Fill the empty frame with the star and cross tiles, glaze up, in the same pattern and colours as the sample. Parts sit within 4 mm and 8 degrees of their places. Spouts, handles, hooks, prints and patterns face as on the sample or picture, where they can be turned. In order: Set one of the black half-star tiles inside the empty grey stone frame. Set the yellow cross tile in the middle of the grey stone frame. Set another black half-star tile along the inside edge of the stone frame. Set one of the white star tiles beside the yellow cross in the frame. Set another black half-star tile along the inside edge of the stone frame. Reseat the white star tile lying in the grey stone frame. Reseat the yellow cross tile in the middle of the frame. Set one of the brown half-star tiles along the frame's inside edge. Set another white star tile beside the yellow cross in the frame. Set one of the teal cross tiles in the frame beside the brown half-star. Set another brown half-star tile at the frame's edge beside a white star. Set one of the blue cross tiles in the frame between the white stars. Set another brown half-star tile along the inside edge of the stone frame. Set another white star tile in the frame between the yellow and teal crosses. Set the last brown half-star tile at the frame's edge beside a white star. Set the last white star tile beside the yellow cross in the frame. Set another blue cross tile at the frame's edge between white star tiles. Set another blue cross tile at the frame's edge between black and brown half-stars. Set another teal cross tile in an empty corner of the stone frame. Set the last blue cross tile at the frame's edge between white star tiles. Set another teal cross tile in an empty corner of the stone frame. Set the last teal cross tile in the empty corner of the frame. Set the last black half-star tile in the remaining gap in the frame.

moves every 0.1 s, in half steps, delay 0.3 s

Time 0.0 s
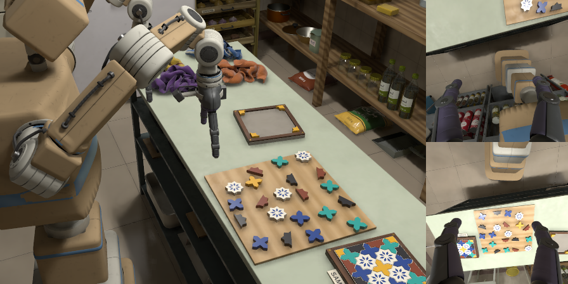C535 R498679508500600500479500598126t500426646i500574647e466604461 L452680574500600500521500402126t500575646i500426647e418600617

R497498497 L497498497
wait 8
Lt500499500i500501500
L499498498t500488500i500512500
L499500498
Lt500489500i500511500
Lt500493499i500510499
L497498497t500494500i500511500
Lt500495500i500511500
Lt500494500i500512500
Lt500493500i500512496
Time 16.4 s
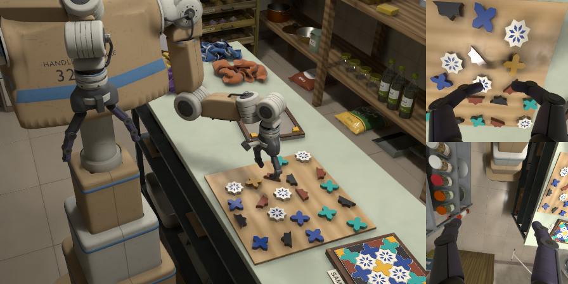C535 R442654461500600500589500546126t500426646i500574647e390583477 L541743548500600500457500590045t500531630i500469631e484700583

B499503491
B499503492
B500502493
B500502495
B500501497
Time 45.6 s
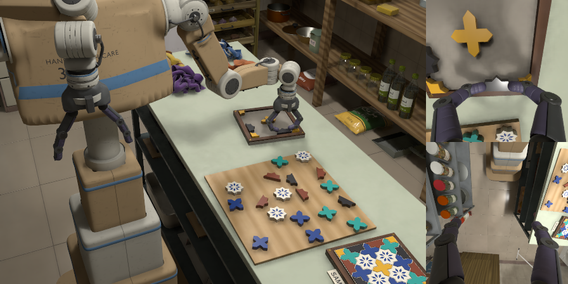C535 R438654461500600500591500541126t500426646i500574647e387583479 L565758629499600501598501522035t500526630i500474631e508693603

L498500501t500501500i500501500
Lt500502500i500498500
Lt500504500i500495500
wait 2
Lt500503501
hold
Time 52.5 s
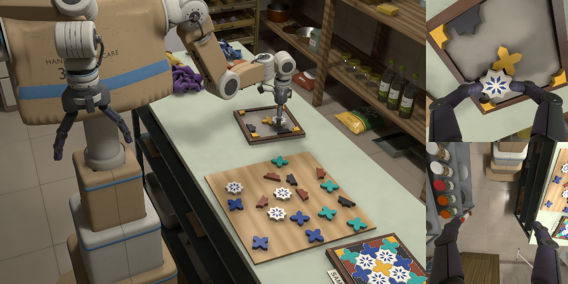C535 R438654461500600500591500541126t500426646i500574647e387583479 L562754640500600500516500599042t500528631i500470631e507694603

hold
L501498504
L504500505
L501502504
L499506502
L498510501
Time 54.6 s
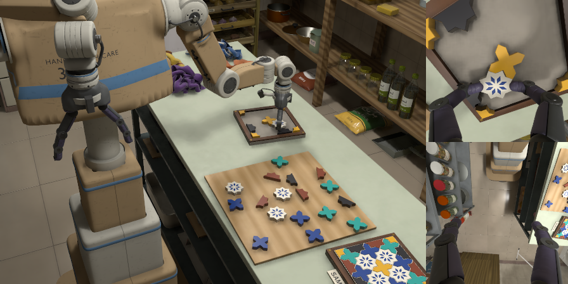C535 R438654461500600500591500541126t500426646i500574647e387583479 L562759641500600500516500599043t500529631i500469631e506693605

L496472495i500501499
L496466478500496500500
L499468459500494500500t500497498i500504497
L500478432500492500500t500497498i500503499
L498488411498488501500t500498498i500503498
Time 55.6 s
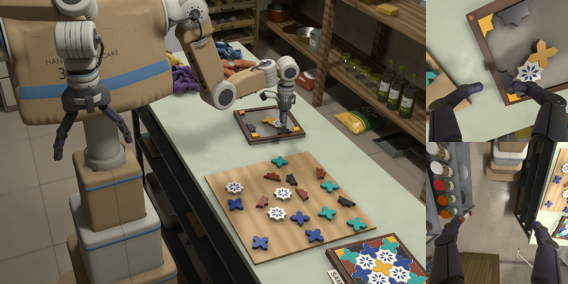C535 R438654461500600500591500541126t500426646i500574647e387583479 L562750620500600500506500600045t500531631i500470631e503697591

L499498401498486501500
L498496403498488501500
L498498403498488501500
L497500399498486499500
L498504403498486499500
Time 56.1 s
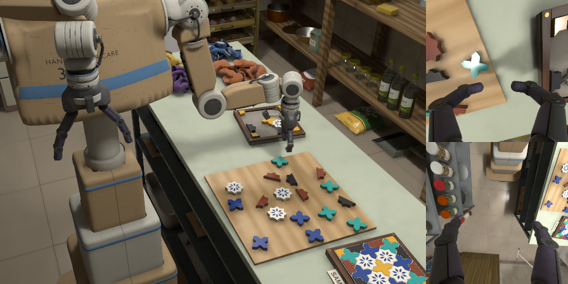C535 R438654461500600500591500541126t500426646i500574647e387583479 L563750593500600501494499600045t500531630i500470630e496699583

L498512419498488501500
L499518438498492501500
L498520457
L497518476499496498500
L497512490
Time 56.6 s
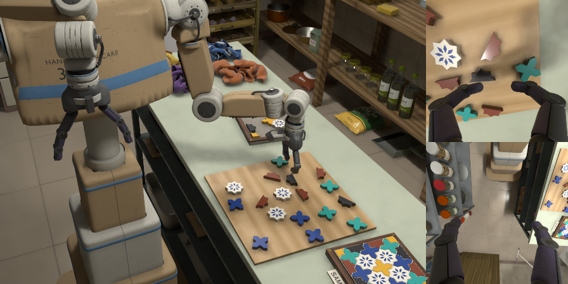C535 R438654461500600500591500541126t500426646i500574647e387583479 L563752567500600501482499598045t500531630i500469631e496699580

L498508499
L498504501
L499502502
hold
hold
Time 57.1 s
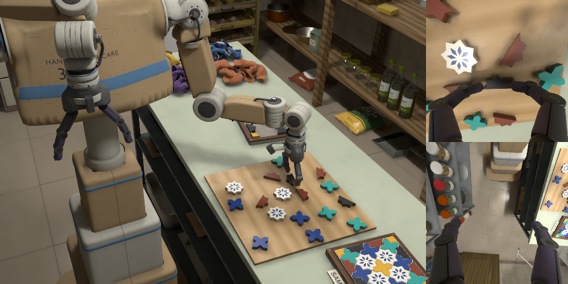C535 R438654461500600500591500541126t500426646i500574647e387583479 L563757560500600500478500598045t500531630i500469631e498698580

hold
L496500501498502501500
L497504503t500493500i500505500
L499504502500502500500
L499502502i500505500
Lt500497500i500505500
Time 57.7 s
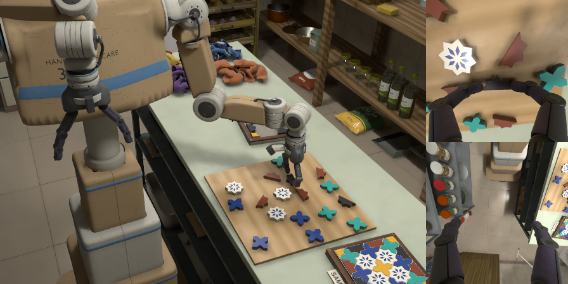C535 R438654461500600500591500541126t500426646i500574647e387583479 L563758560500600500479500598045t500531630i500469631e497698580

Lt500501500i500503499
Lt500499499i500506498
L496496501i500505498
L496490501t500497499i500505498
L496484501t500496499
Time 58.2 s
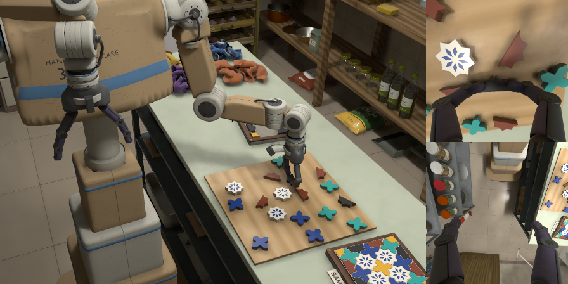C535 R438654461500600500591500541126t500426646i500574647e387583479 L563759560500600500480500598036t500526630i500474631e498698580

L499476504i500506499
L499468511t500495498i500507498
L499464527t500494498i500508497
L501464549
L504470574500498500500t500493497i500510496
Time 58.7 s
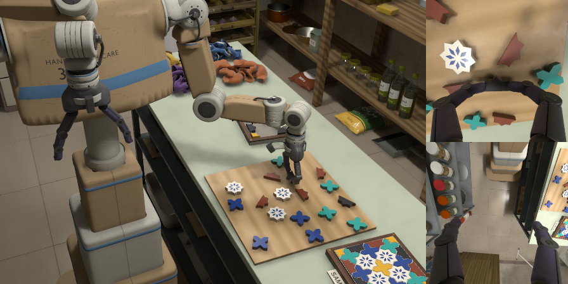C535 R438654461500600500591500541126t500426646i500574647e387583479 L563756561500600500480500598035t500526630i500475631e497698579

L506474598
L506482604
L505488609
L505492607
L507494606502498499500
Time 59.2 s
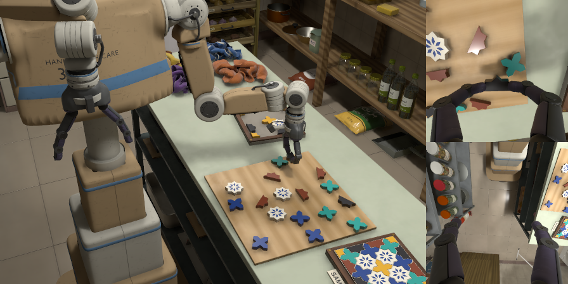C535 R438654461500600500591500541126t500426646i500574647e387583479 L564748580500600499479501598035t500526630i500475631e497698580

L507496608
L507496606
L505496609
L505496609502498499500
L505496609
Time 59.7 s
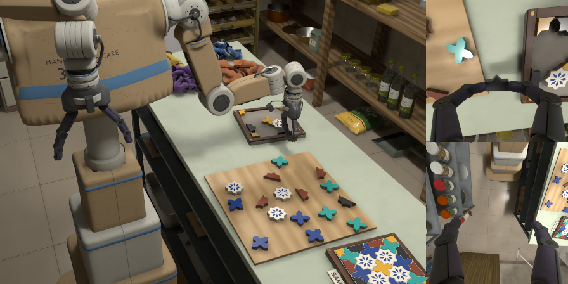C535 R438654461500600500591500541126t500426646i500574647e387583479 L566748609500600499478501598035t500526630i500475631e502697586

L505496609
L505496607
L504498603502498499500
L504506588
L503516570
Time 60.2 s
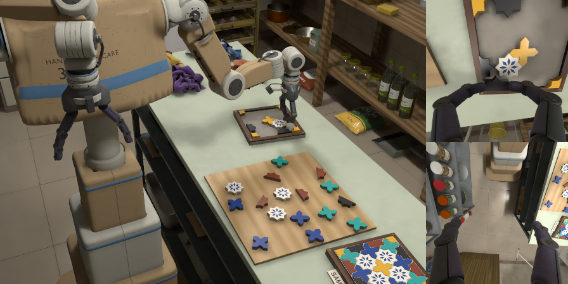C535 R438654461500600500591500541126t500426646i500574647e387583479 L568748638500600499478501597035t500526630i500475631e511693601

L501520548
L500516529
L497512513
L497508505
L496504501
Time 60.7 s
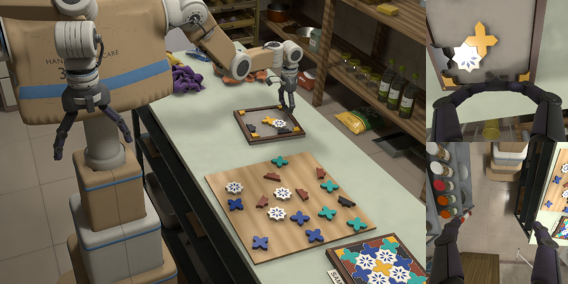C535 R438654461500600500591500541126t500426646i500574647e387583479 L570752657500600499477501597035t500526630i500475631e516684616

L498500501
L498500499
hold
hold
hold
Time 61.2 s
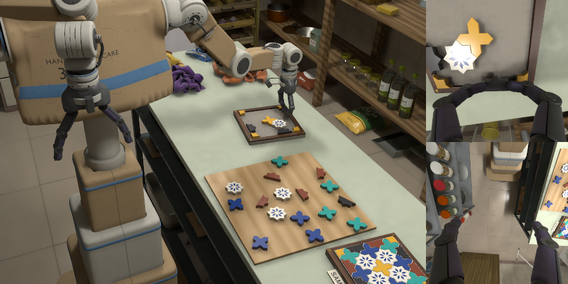C535 R438654461500600500591500541126t500426646i500574647e387583479 L570754658500600500477500597035t500526630i500475631e517682618

L498502501500498500500
L498506501500496500500
L498510501
L498510501
L496508501
L496504501
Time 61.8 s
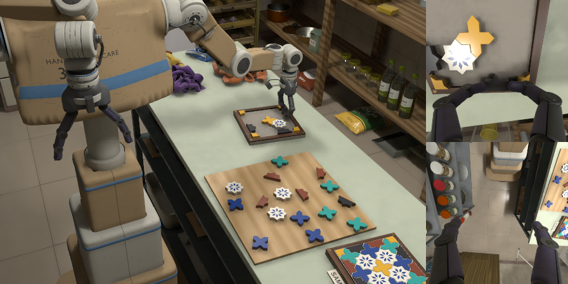C535 R438654461500600500591500541126t500426646i500574647e387583479 L570756658500600500475500597035t500526630i500475631e517682618

hold
hold
hold
L498500501t500496499i500505499
Lt500499500i500501500
Lt500502500i500498500
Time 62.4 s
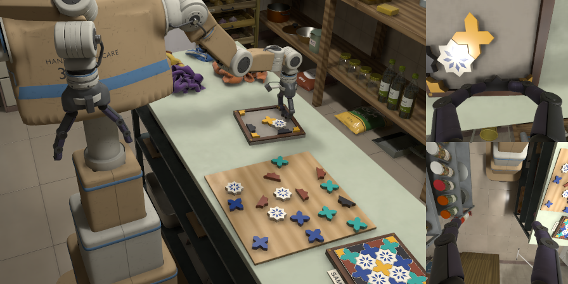C535 R438654461500600500591500541126t500426646i500574647e387583479 L570758658500600500475500597035t500526630i500475631e517682619

Lt500504500i500496500
L496496501t500504500
L496490501
L498482499
L497472497500502500500
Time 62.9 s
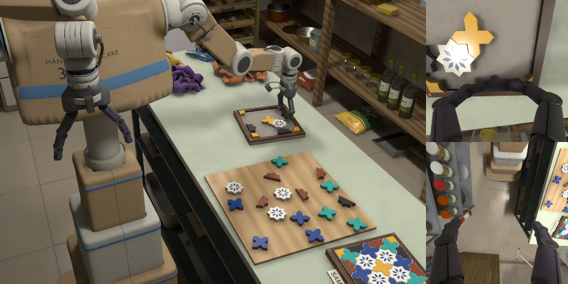C535 R438654461500600500591500541126t500426646i500574647e387583479 L570758658500600500475500597038t500527630i500473630e517681619

L493468490500508500500
L488470480500514500500t500503501i500496502
L483478467500522500500t500504502
L478486458500530500500
L477492454500534500500
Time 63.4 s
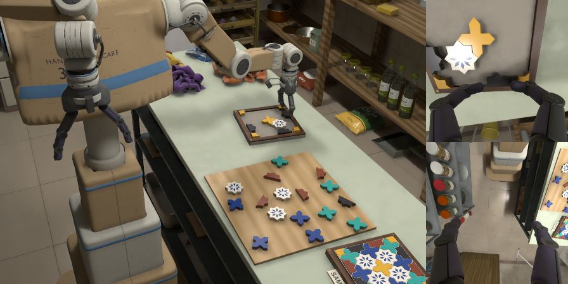C535 R438654461500600500591500541126t500426646i500574647e387583479 L569753657500600500478500597043t500530630i500471631e516683617

L479498454498532501500
L481508460498528501500
L486516471498520501500
L488520480498514501500
L493518490500508500500
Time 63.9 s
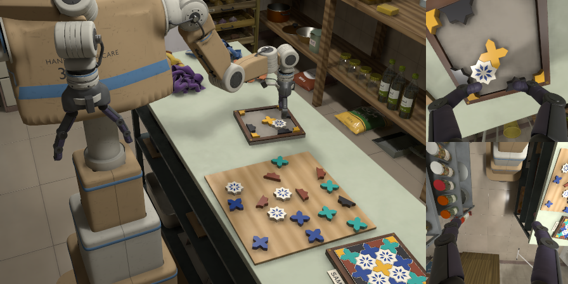C535 R438654461500600500591500541126t500426646i500574647e387583479 L565750646500600501504499600050t500534632i500467632e510691607

L495514495500504500500
L496508499
L498504501
hold
L497498503
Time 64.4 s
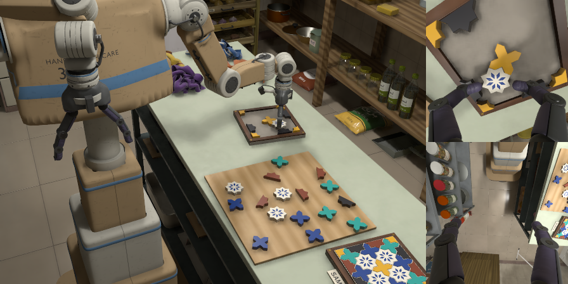C535 R438654461500600500591500541126t500426646i500574647e387583479 L563756641500600500516500599050t500534632i500467632e507693605

L497498503
hold
hold
L498502499
L497508497t500494498i500505498
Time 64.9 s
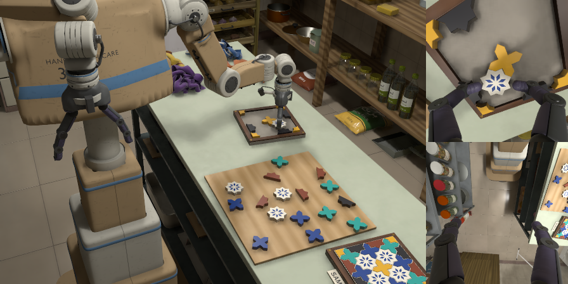C535 R438654461500600500591500541126t500426646i500574647e387583479 L562757641500600500516500599050t500534632i500467632e507693606

L496508499
hold
Lt500497499i500501499
Lt500495499i500505499
Lt500493498i500509497
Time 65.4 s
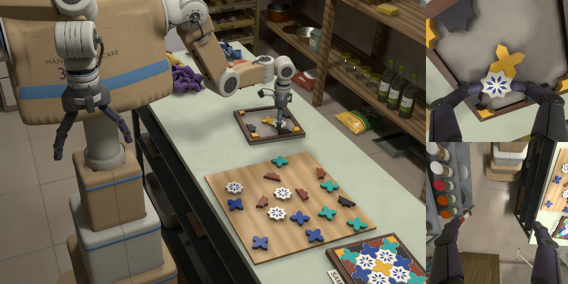C535 R438654461500600500591500541126t500426646i500574647e387583479 L562759641500600500516500599043t500529631i500470631e507693606

L498496499t500492497i500512496
L498492499
L498484501
L498474501
L498470499500498500500
L496480499
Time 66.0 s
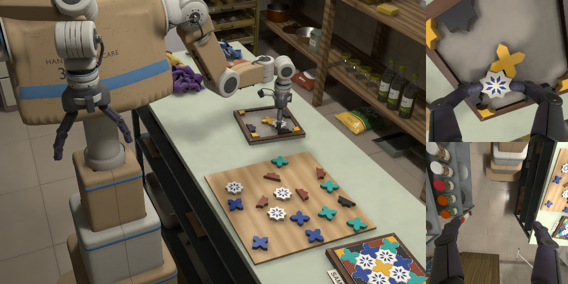C535 R438654461500600500591500541126t500426646i500574647e387583479 L562758640500600500516500599042t500528631i500470631e507693606

hold
L498498501
L498500501
hold
hold
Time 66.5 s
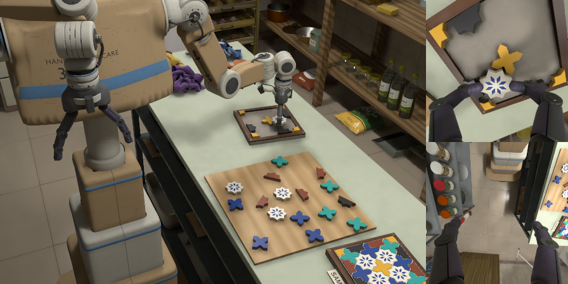C535 R438654461500600500591500541126t500426646i500574647e387583479 L562754640500600500515500599042t500528631i500470631e507693604

hold
L499498504
L498500507
L498502507
L499506502
L498510501
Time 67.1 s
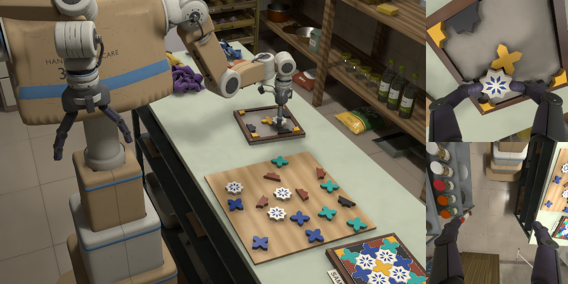C535 R438654461500600500591500541126t500426646i500574647e387583479 L562754641500600500515500599042t500528631i500470631e507693604

L496512501
L496510501
L498506501
hold
hold
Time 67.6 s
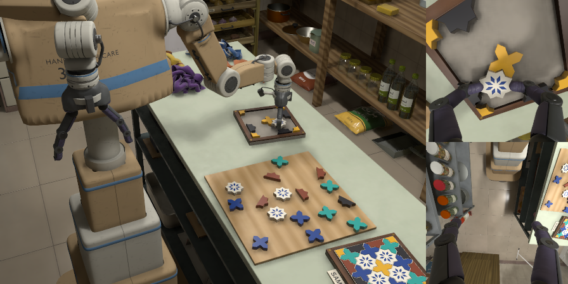C535 R438654461500600500591500541126t500426646i500574647e387583479 L562758641500600500515500599042t500528631i500470631e507693606

hold
L498498501t500496498i500506498
L498500501t500499500i500501500
L498498501t500502500i500498500
L498496501t500505501i500496504
L498492501
L496488501i500497503
L496480501t500502501i500500499
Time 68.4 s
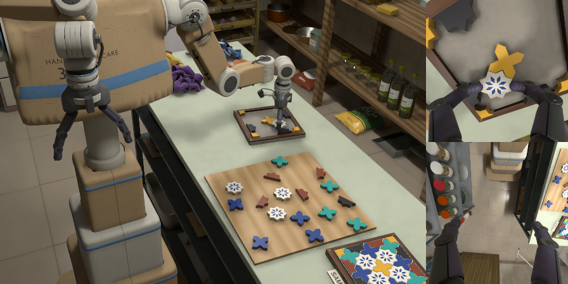C535 R438654461500600500591500541126t500426646i500574647e387583479 L562759641500600500515500599044t500529631i500469631e507693606

L496470501499502498500
L493468504500506500500
L488470508500514500500t500495498i500505497
L481476514500522500500i500505498
L475486515500528500500i500505498
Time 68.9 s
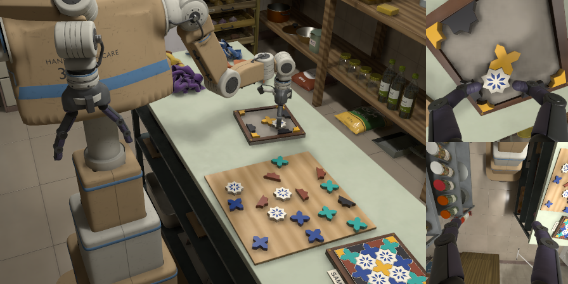C535 R438654461500600500591500541126t500426646i500574647e387583479 L562754641501600500516500599051t500534632i500466633e507693605

L473494516500532500500i500504499
L475500515500532500500t500498500i500501500
L479510514500528500500i500502500
L482518511500522500500i500501500
L486518508500514500500
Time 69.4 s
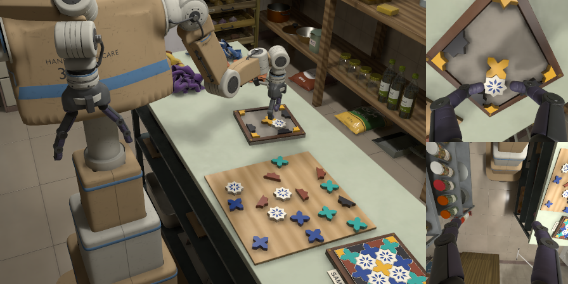C535 R438654461500600500591500541126t500426646i500574647e387583479 L557750645501600500539500592040t500529630i500472630e507693603

L491518505500508500500
L494514502
L496508501
L498504501
hold
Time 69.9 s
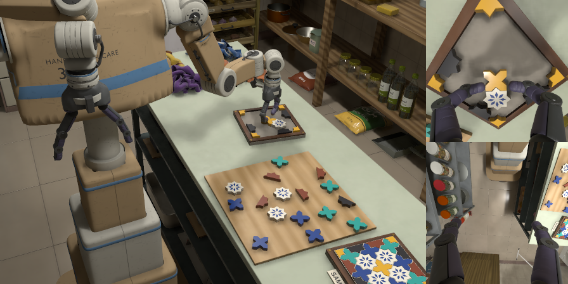C535 R438654461500600500591500541126t500426646i500574647e387583479 L554756647500600500553500585038t500527630i500473631e504693606

L498498501
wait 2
L496498499
L495500495
L495502497
L498504499t500496500i500505500
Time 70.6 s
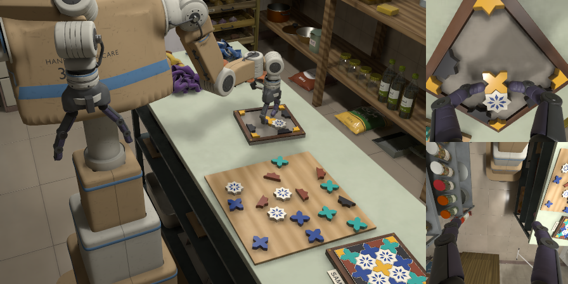C535 R438654461500600500591500541126t500426646i500574647e387583479 L554757647500600500553500585038t500527630i500473631e503693607

L498504501
Lt500496500i500505500
Lt500497500i500505500
Li500505500
Lt500497500i500505500
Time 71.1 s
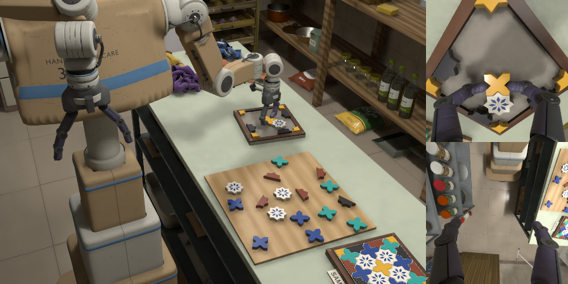C535 R438654461500600500591500541126t500426646i500574647e387583479 L553759646500600500553500585031t500524630i500477630e503694607

Lt500501499i500502499
L498492501t500498498i500505497
L498484501
L496474501500498500500i500505498
L494472502t500496499i500504499
L496480501
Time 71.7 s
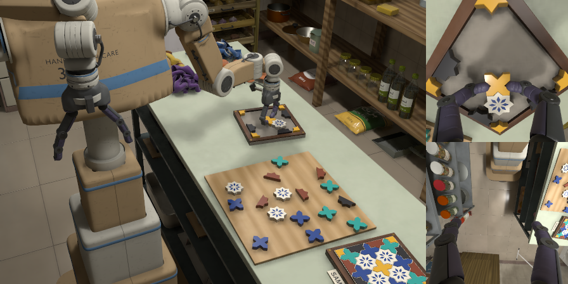C535 R438654461500600500591500541126t500426646i500574647e387583479 L553758646500600500553500585027t500524630i500480631e503694607

L496492501
hold
L498500501
L498500501
hold
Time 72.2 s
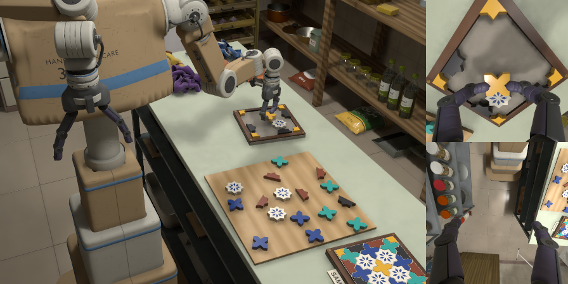C535 R438654461500600500591500541126t500426646i500574647e387583479 L553754646500600500552500585027t500523630i500480631e505694605

hold
hold
L498502501
L498508501
L496512501
L496514501
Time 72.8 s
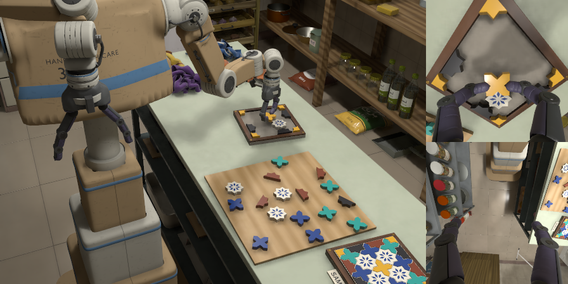C535 R438654461500600500591500541126t500426646i500574647e387583479 L553754646500600500552500585027t500523630i500480631e504694605

L498510501
L498506501
hold
L498498501
hold
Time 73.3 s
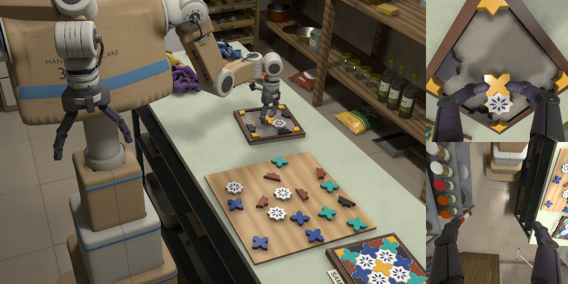C535 R438654461500600500591500541126t500426646i500574647e387583479 L553758646500600500552500585027t500523630i500480631e503694607

hold
L498498501t500499499i500503499
L498500501t500499500i500501500
Lt500502500i500498500
Lt500504500i500496500
L498496501i500496500
L498490501
